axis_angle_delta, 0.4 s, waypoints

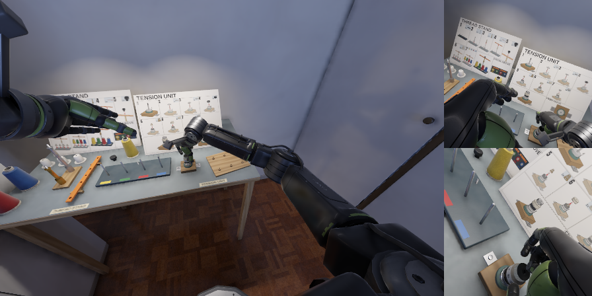R 620 -22 62, -1 0 -100, 91 41 -1, 27, tips 16 17 106, 16 76 107, 6 43 74, -10 40 66, -21 39 59. L 464 104 349, 35 -66 -66, -87 -50 4, 96, tips 15 12 123, 21 -106 124, 4 -106 125, -13 -107 122, -28 -104 102. Camera 105 -26 523, 73 -24 -63, -31 -95 0

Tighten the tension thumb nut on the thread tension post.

right position: 0.3 -1.0 2.7; rotation: -0.02 0.01 1.00 10.5; gripper: 2.8; thumb: 0.0 -0.1 0.0; index: 0.0 0.1 0.0; middle: -0.1 0.0 0.0; little: 0.0 0.0 0.0
